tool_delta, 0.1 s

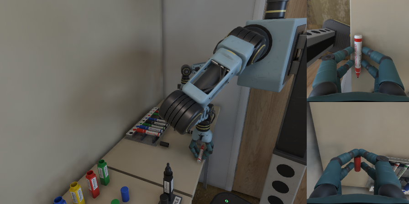R 201 513 1180, 0 100 0, -28 0 -96, 0, tips 19 -4 131, 19 7 131, -19 13 131, -19 -16 131. L 197 560 680, 0 100 0, -92 0 39, 18, tips 19 17 131, 19 -17 131, -19 -17 131, -19 17 131. Base. Camera 576, -2 40 92, 100 4 0

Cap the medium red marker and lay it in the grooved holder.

R493528496499499467500t500503499i500496498m500497499r500503499 L499500502500500500492t500495500i500505500m500505500r500494500 B500500500
